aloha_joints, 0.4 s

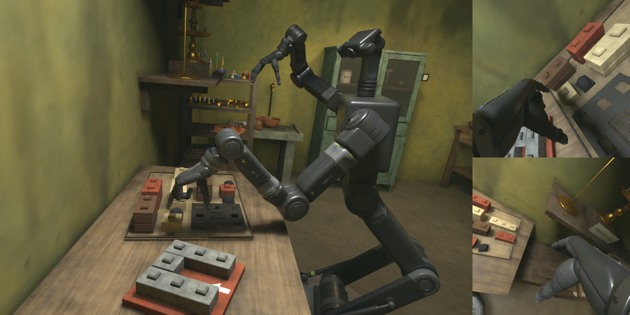R joints 118 41 -63 109 -92 111 -115, 406 -163 1240, 0 0 -100, 100 0 0, 96, tips 15 -12 123, 21 106 124, 4 106 125, -13 107 122, -28 104 102. L joints 39 13 27 99 3 -99 -21, 517 454 909, -1 8 -100, -98 -18 -1, 70, tips 15 11 123, 15 -104 124, 6 -44 74, -10 -41 66, -22 -38 59. Torso joints 272. Base. Camera 232 1209 1324, 19 -93 -31, -97 -22 8
[0.680, 0.222, 0.476, 1.724, 0.047, -1.732, -0.367, 0.73, 0.015, 0.011, 0.123, 0.015, -0.104, 0.124, 0.006, -0.044, 0.074, -0.010, -0.041, 0.066, -0.022, -0.038, 0.059, 2.068, 0.722, -1.097, 1.905, -1.612, 1.939, -2.004, 1.00, 0.015, -0.012, 0.123, 0.021, 0.106, 0.124, 0.004, 0.106, 0.125, -0.013, 0.107, 0.122, -0.028, 0.104, 0.102, 0.272, 0.000, 0.000, 0.000]

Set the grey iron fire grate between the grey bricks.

[0.464, 0.210, 0.262, 2.008, 0.062, -1.815, 0.052, 0.73, 0.015, 0.011, 0.124, 0.016, -0.104, 0.124, 0.006, -0.044, 0.074, -0.010, -0.041, 0.065, -0.021, -0.039, 0.059, 2.065, 0.724, -1.097, 1.906, -1.613, 1.937, -2.004, 1.00, 0.015, -0.012, 0.123, 0.021, 0.106, 0.124, 0.004, 0.106, 0.125, -0.013, 0.107, 0.122, -0.028, 0.104, 0.102, 0.272, 0.000, 0.000, 0.000]
